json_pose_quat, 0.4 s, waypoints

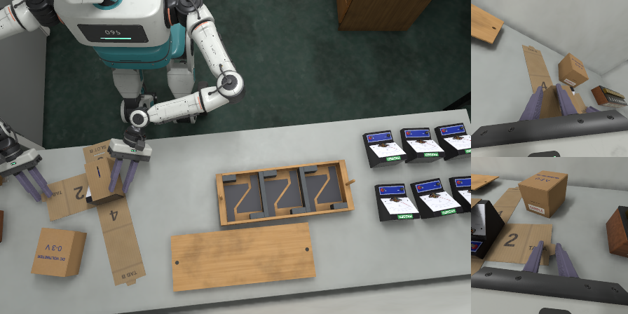R 639 -287 20, 69 34 -64, 33 -93 -15, 32. L 621 4 94, 80 -36 -48, 5 -76 65, 35. Base. Camera 800 396 1227, -25 0 -97, -1 100 0
{"right": {"position": [0.639, -0.287, 0.020], "rotation": [0.137, -0.897, -0.120, -0.404], "gripper": 0.032}, "left": {"position": [0.621, 0.004, 0.094], "rotation": [0.299, 0.841, 0.178, 0.414], "gripper": 0.035}, "base": [0.000, 0.000, 0.000]}

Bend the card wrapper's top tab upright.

{"right": {"position": [0.636, -0.275, 0.021], "rotation": [0.024, -0.889, -0.176, -0.421]}, "left": {"position": [0.621, 0.005, 0.088], "rotation": [0.293, 0.846, 0.178, 0.409], "gripper": 0.034}}
